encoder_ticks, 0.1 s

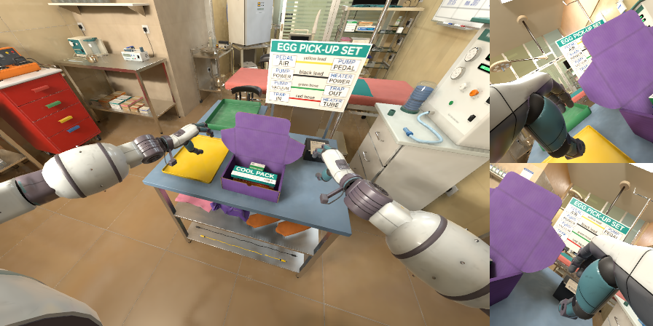R joints 56 51 -52 120 -4 -42 64, 743 -127 151, 61 20 -77, 73 24 64, 60, tips 22 18 153, 30 98 155, 6 98 155. L joints 42 70 -34 106 34 -8 36, 755 382 149, 59 -25 -77, -72 28 -64, 70, tips 21 -13 153, 30 -104 155, 6 -103 155. Torso joints 488. Base. Head 16 44. Camera 190 23 636, 69 20 -69, 28 -96 0
2684,2628,1453,3411,2000,1569,2772,60,22,18,153,30,98,155,6,98,155,2523,2849,1656,3256,2434,1961,2457,70,21,-13,153,30,-104,155,6,-103,155,488,0,0,2048,2231,2549

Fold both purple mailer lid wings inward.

2718,2595,1434,3373,2009,1568,2761,61,22,17,153,30,98,155,6,98,154,2586,2815,1610,3237,2442,1936,2439,62,21,-18,153,30,-98,155,6,-98,155,487,0,0,2048,2231,2549
